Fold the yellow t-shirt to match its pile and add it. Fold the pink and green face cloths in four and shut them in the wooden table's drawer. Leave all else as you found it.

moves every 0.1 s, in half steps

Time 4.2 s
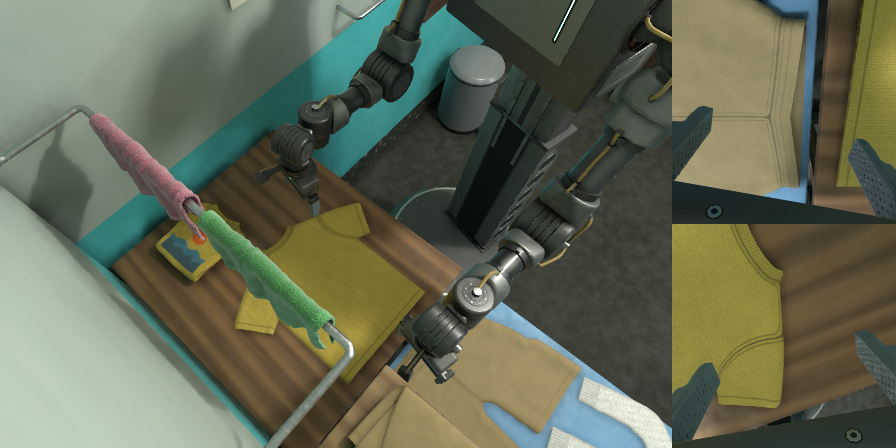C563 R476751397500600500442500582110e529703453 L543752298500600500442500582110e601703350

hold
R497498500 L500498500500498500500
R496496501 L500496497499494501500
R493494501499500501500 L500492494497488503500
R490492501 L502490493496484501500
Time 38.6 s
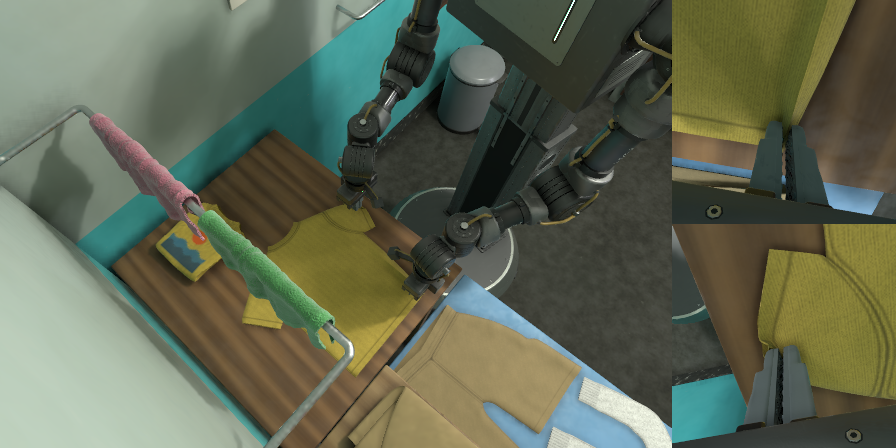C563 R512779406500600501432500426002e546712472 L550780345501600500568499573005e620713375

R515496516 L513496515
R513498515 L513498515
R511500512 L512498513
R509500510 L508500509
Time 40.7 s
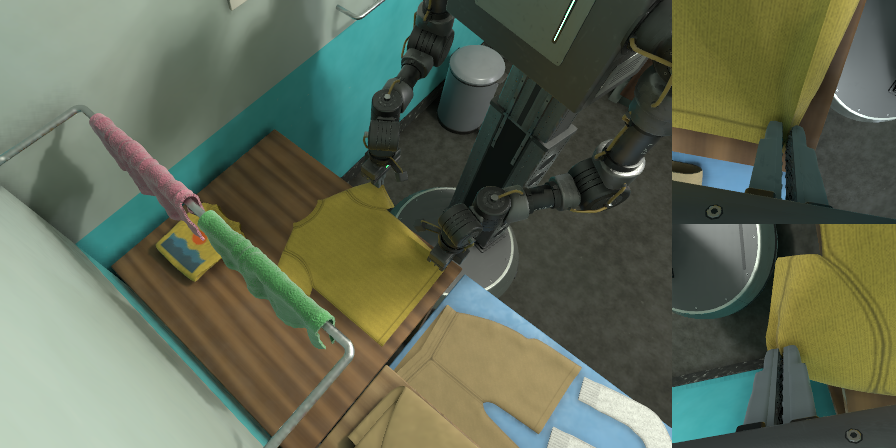C563 R529778424500600500432500426002e561713492 L567779363500600500568500574005e641713381

R520498522 L520500522
R513500515 L515500516
R507500507
hold
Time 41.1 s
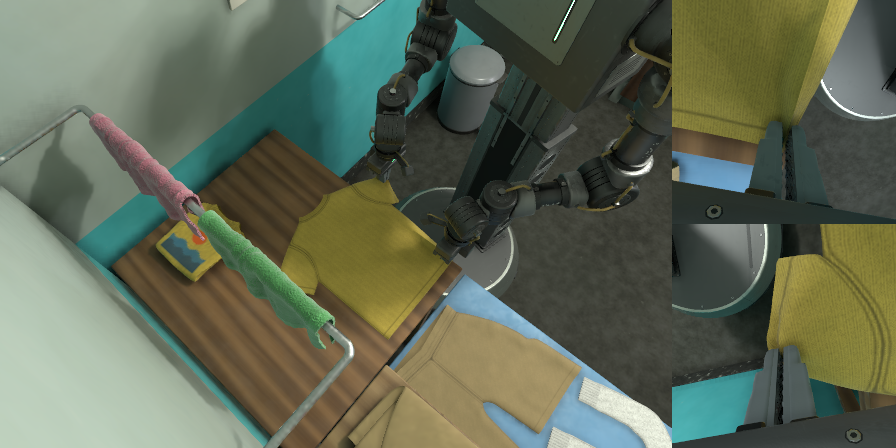C563 R532778428500600500432500426002e563713496 L570779366500600500567500574005e645713381

R500500500
hold
hold
hold
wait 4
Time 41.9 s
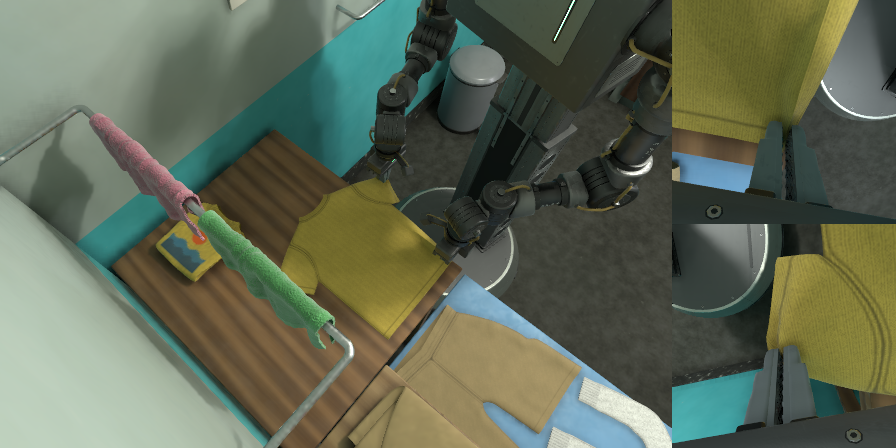C563 R532778428501600500432501426002e563713496 L570779366500600500567500574005e645713381

Re504498510 L501500501
hold
R500490500 L500496500
R493476493 L497492497
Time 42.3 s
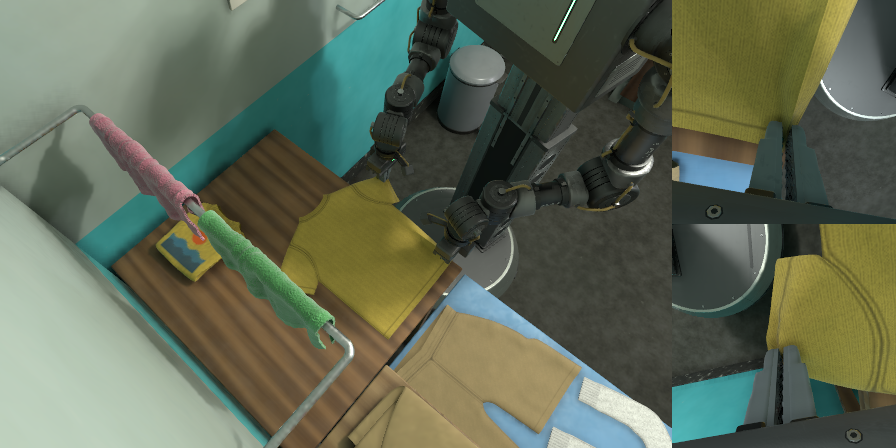C563 R532776427501600500432501426002e564712497 L570778366500600500567500574005e645713381

R488466487499500501500 L495490494
R487466485 L495490494
R485466484 L495490494
R484466482 L495488494
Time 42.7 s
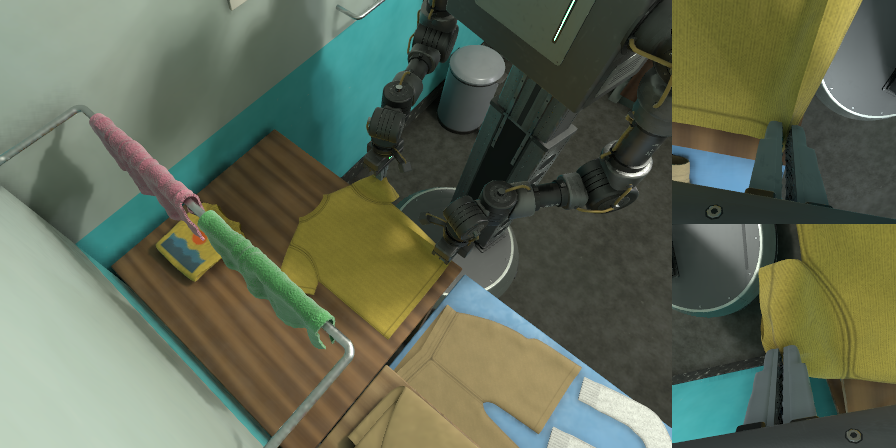C563 R528769424500600499432500426002e564713494 L569776365500600500568500574005e644713380

R483470481 L493488493
R481472479 L490490492
R480472478 L490490492501500499500
R479472476501498499500 L492488491503500497500
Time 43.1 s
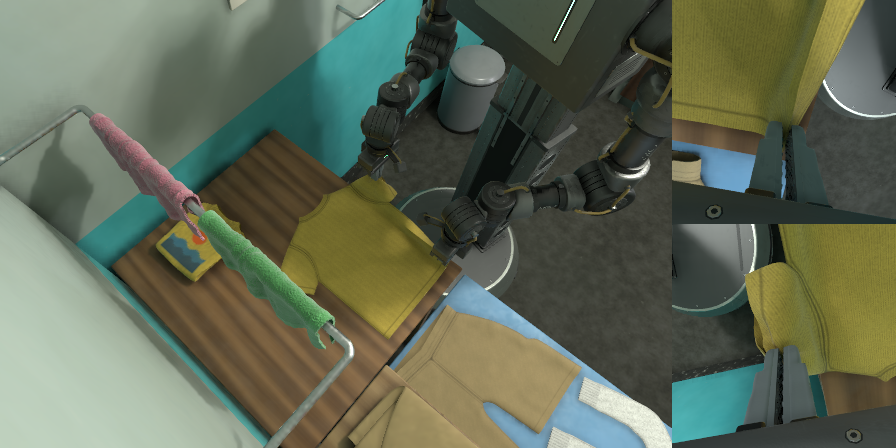C563 R524763420500600500432500426002e563713488 L567774363501600501568499574005e642713379

R476472473503498497500 L491486490504500496500
R475472472504500496500 L491488490506500495500
R472472469506500497500 L489490488506500495500
R471476467506500497500 L488488487506500495500
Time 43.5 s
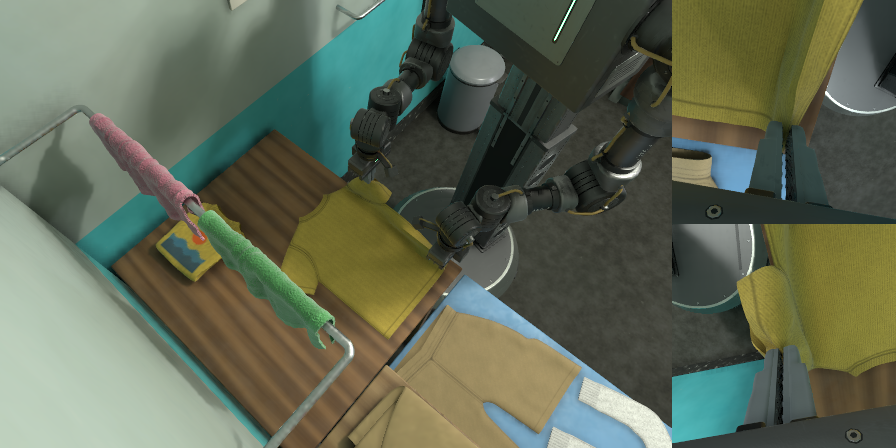C563 R519757413502600503433504426002e559713478 L565771361504600505567494574005e638713379

R471482467503500497500 L488490487504500496500
R471486467503500497500 L489494488504500496500
R472492469503500497500 L491496490506500495500
R473498470504500496500 L492498491506500495500
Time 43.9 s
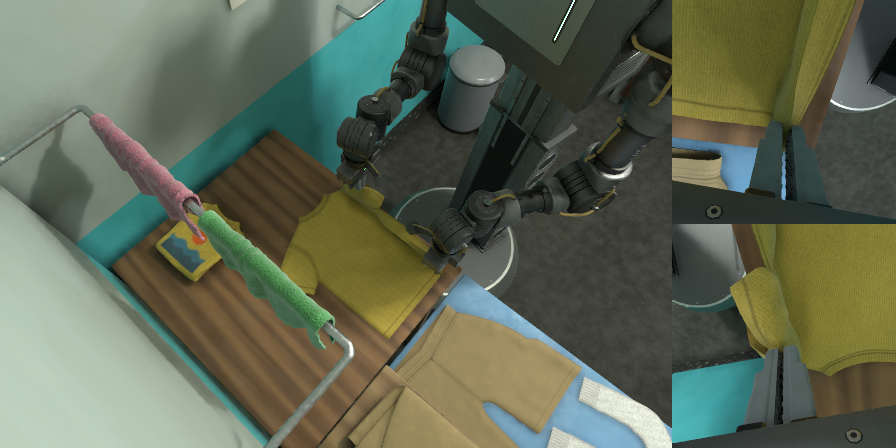C563 R513755406505600505433507426002e553712469 L563770359508599509567488573005e632713379

R473504470504500496500 L492500491507500493500
R473508470504500496500 L493502490507500493500
R473512470504500496500 L493504493507500493500
R473516470506500495500 L493506493506500495500
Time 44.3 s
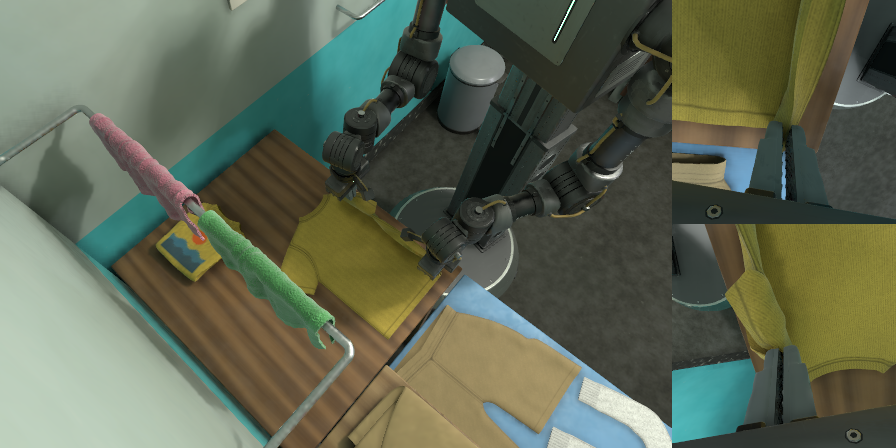C563 R507757400509599509433513426002e546709460 L561770357512598514566481572005e626713379

R473522470506500495500 L495506494505500493500
R475526472504500496500 L496508496507500493500
R481520479503500497500 L496506496
hold
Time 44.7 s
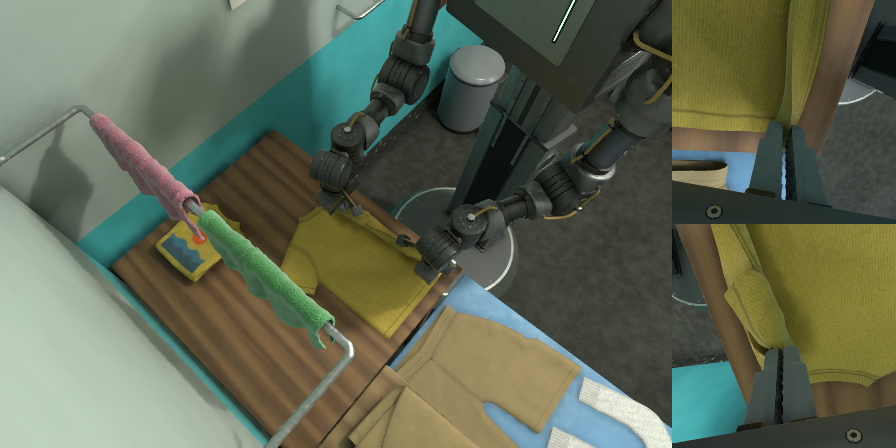C563 R502761395512598513434517427002e540706453 L560772356516597518566476572005e622713378

R499500499
hold
hold
hold
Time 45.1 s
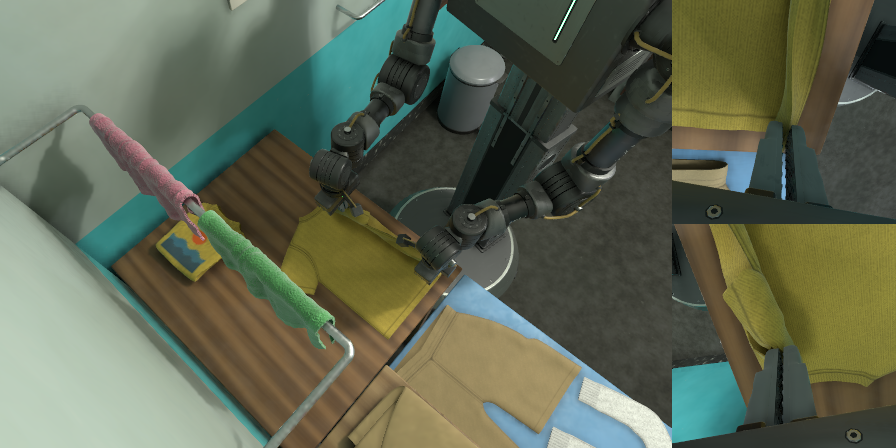C563 R502761395511599512434517427002e540706452 L560772356516597518566476572005e622713378

hold
hold
R499502499 L500500500501500499500
R492514491 L499504499
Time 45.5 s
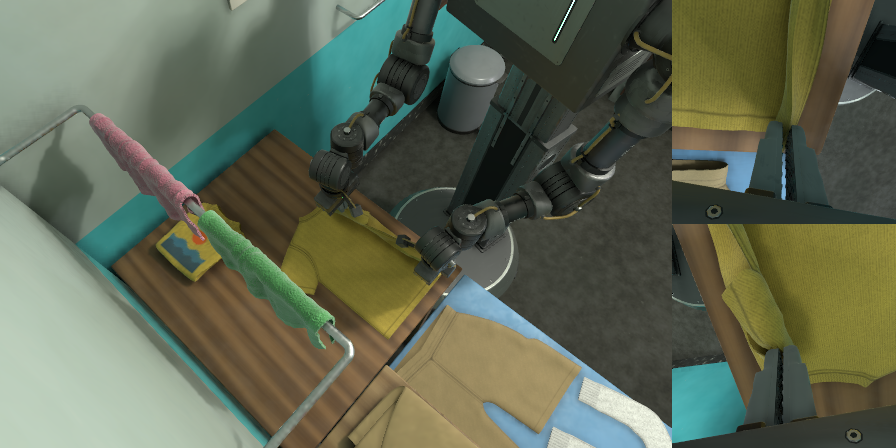C563 R502762395511599512434517427002e539706452 L560772356516597518566476572005e621713378

R484524482501502499500 L496510496503500497500
R485520484 L495512494503500495500
R492508491 L495510494
L497506497501500499500
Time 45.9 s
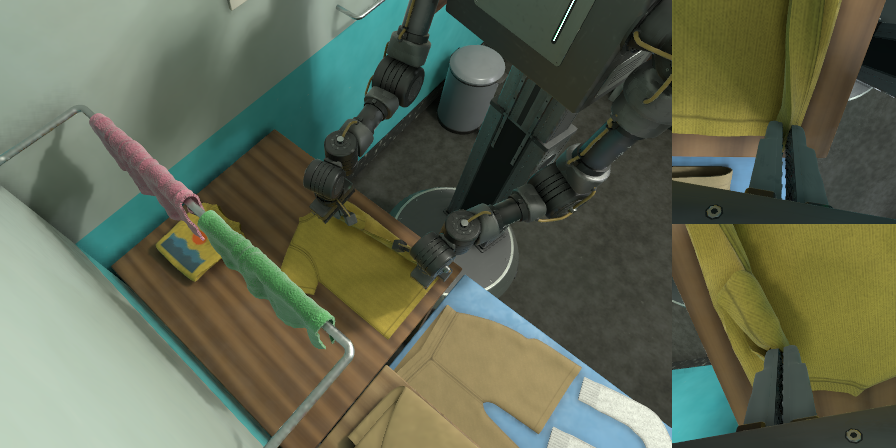C563 R499765392512598513433518428002e536704449 L559774354519596520565473571005e618712377

hold
L501500501
hold
hold
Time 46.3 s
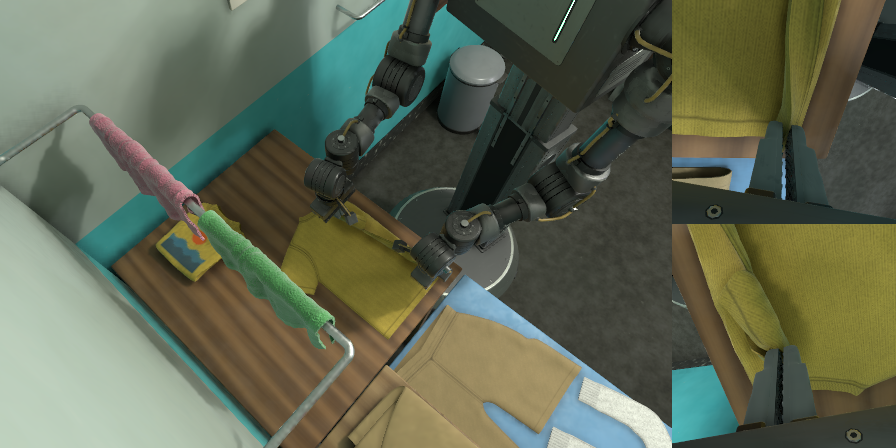C563 R499765392512598513433518428002e536704449 L559774355519596520565473571005e618712377

R495510494497500503500 L499502499501500499500
R491520490496500504500 L499506499
R488524489494500505500 L500508500501500499500
R489524491494500505500 L500508500503500497500
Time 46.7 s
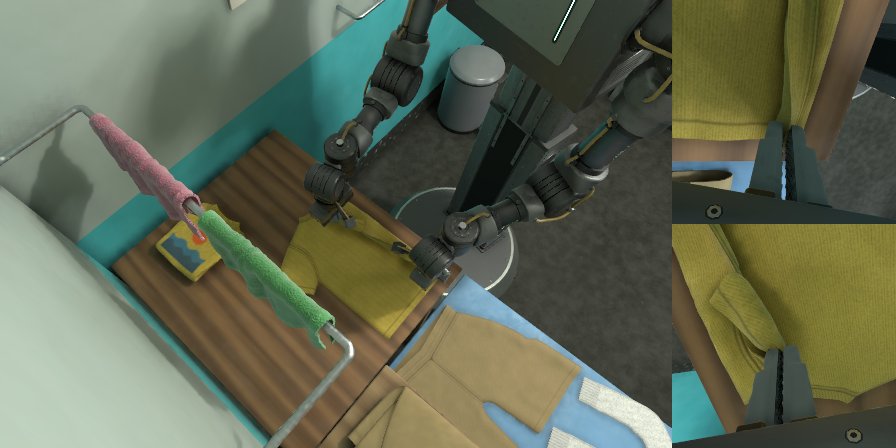C563 R498769390509599510433513427002e535703449 L559776354520596521565471571005e617712377

R492524491 L499508499
R493524493 L499508499
R495524494499500501500 L500508500
R495524494e500496492 L499508499501500499500
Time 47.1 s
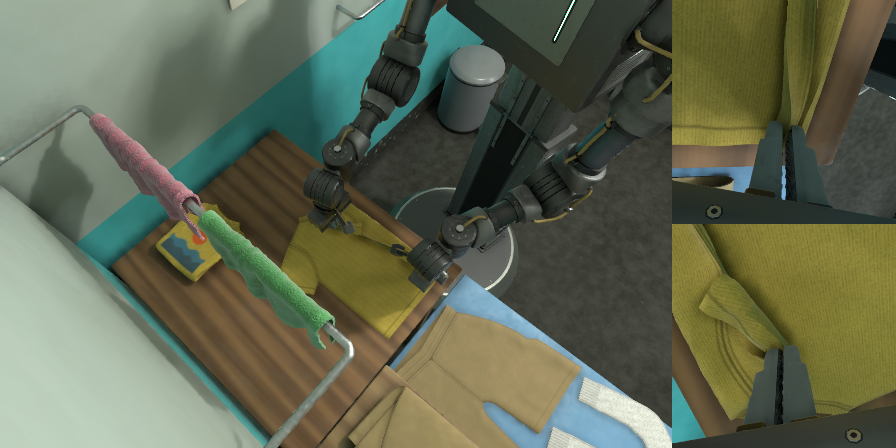C563 R496774389508599508433512427002e533702448 L559777354520595522564470570005e616712377

R496524496499500501500e499496490 L499508499
R497524494e496494493 L499506499
R497514497499498501500e497496497 L500504500
R499504499
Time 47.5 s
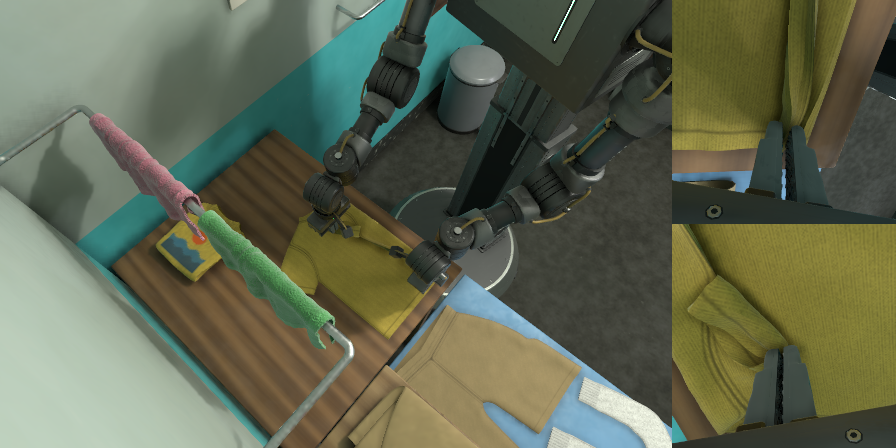C563 R495778388507599508433511426002e533701446 L559779354521595523564469570005e614712377

hold
hold
hold
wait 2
R500500500500502500528 L499498499500500500525
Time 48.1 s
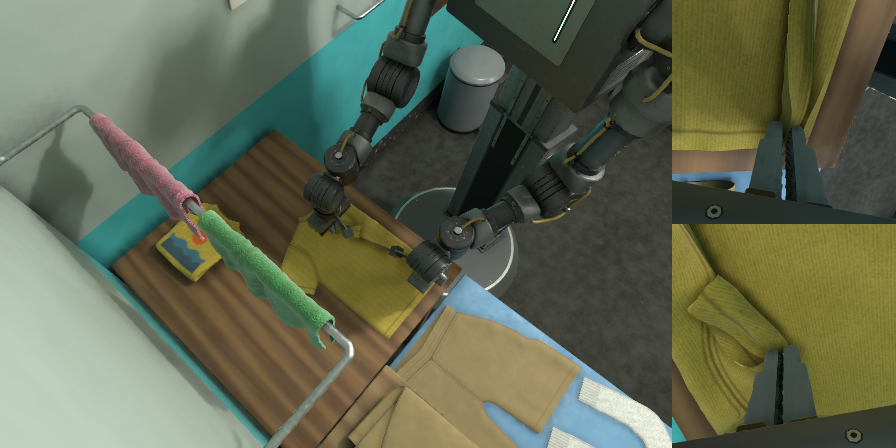C563 R495778388507599508433510426002e533701446 L559779354521595523564469570005e614712377

R499500499 L499496496
R497498497 L499496496
R496498496 L496498496
R495498494500500503500 L495498494
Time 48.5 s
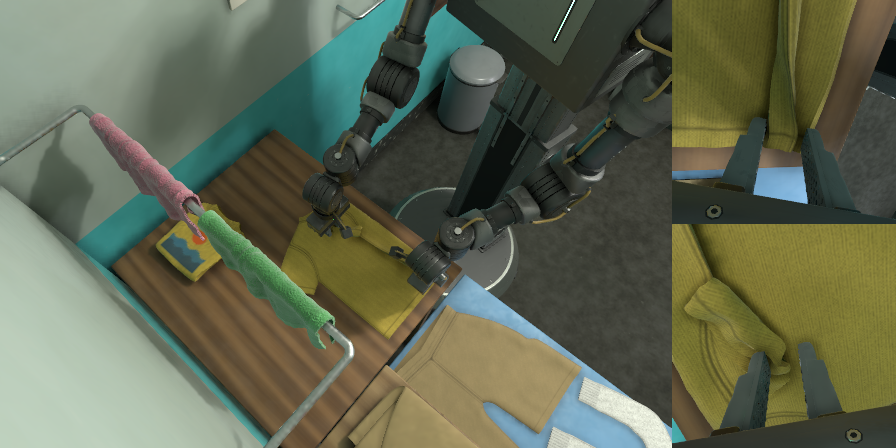C563 R495778387507599508433510427030e532701445 L558778353521595523564469570030e614712376

R495498494 L493496493497500503500
R495498494499500501500 L492498491
R495496494 L492498491497500503500
R496498496499500501500 L495498494
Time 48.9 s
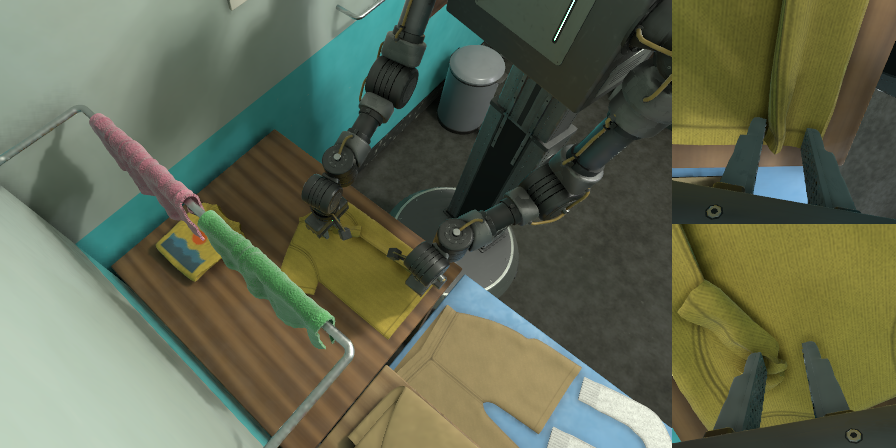C563 R494778386506600507432509427030e532700444 L557777351519596521565471571030e613711376

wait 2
L500500500
hold
L499500499499500501500
R495502491499500501500 L492502491496500504500
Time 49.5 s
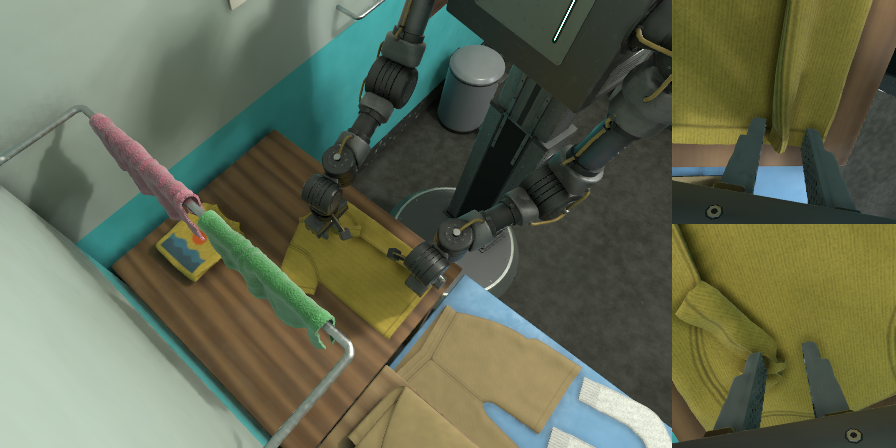C563 R493778386505600506432508427030e532700444 L556777351519596520565472571030e613711375

R490504480496500504500 L485504484493500507500
R487504474494500505500 L483502481491500508500
R486502475493500504500 L481502479490500509500
R486500475493500504500 L480502478490500509500
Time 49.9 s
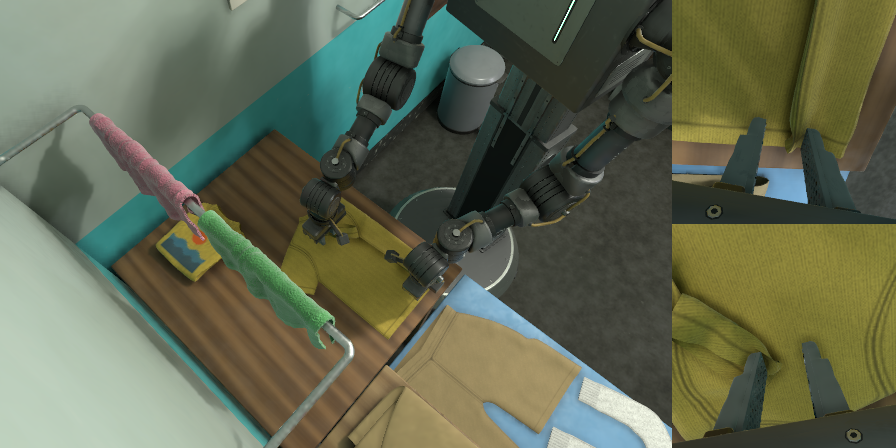C563 R491779381503600503432504427030e530698441 L553778347513598515566480572030e613711374

R486498475494498505500 L478500479490500509500
R486496475496496504500 L481496479490500509500
R486492475496494504500 L481492479491500508500
R484486474496494504500 L481486476491500508500
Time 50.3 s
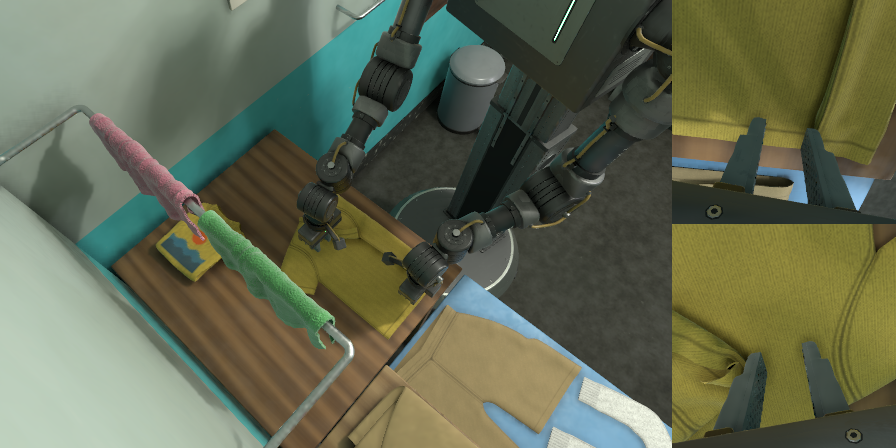C563 R488778376499600499434499425030e527695438 L549778343507599507567490573030e613711373

R486482475497492503500 L480482475491500508500
R486474475497488503500 L480478475493500507500
R488472478497486503500 L480474475494500505500
R487464477497484503500 L480468475494500505500
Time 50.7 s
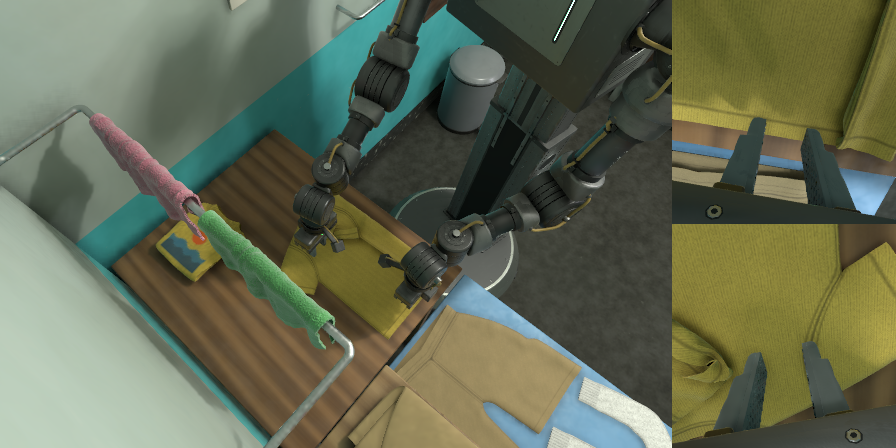C563 R485773371497600497440496420030e525692435 L544773337502600502567497574030e612711370

R488464478500484503500 L481468476496500504500
R494476487 L489478485497500503500
R497492494
L500500500
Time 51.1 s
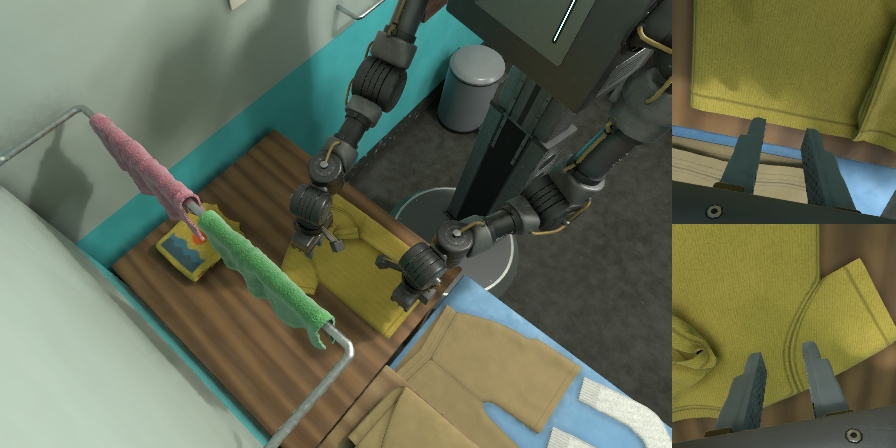C563 R483768367496600496446495416030e523691434 L542768334500600500567501574030e612710368

hold
hold
R498500504 L499500501 B500500502
R497500505 L496500504 B500500505
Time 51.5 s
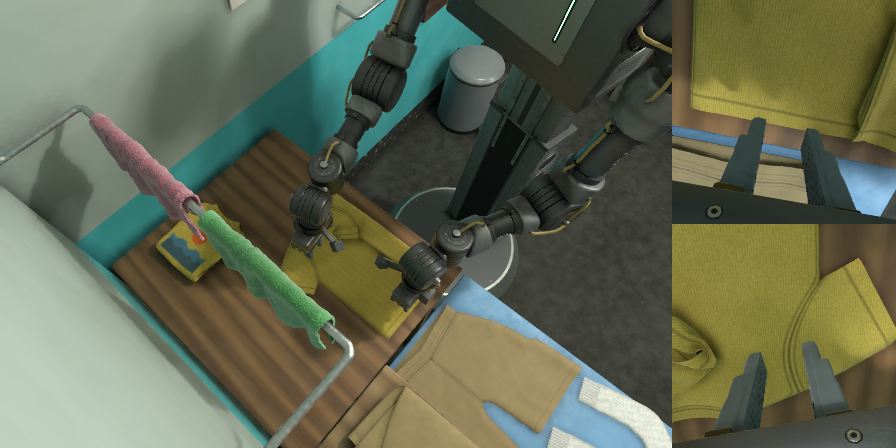C563 R483768368496600496446495416030e523691434 L542768334500600500567500574030e611710368

R497500508500502500500 L493500504500502500500 B500500509
R495498510 L493500504 B500500512
R492500512500504500500 L490498507500504500500 B500500515
R489500518500504500500 L484498509500504500500 B500500517
